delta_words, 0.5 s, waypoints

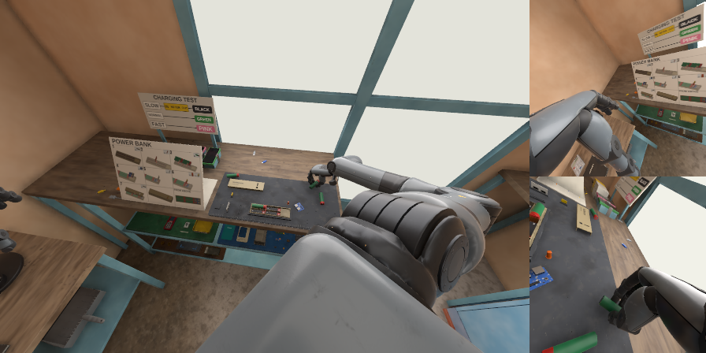R 249 685 551, 0 100 -1, -68 1 74, 13, tips 17 32 123, 25 62 125, 6 62 124, -13 41 58. L -467 290 148, 0 100 0, 70 0 -72, 96, tips 17 13 122, 29 -106 123, 6 -107 125, -18 -107 121. Base. Head -44 49. Camera 1579, 0 75 66, 100 0 0

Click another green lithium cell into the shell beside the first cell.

R left 72 up 45 near 36 tipaway 3 cw 13 close 13t501514495i499493498m500493497r500500500 L near 1 B500500500
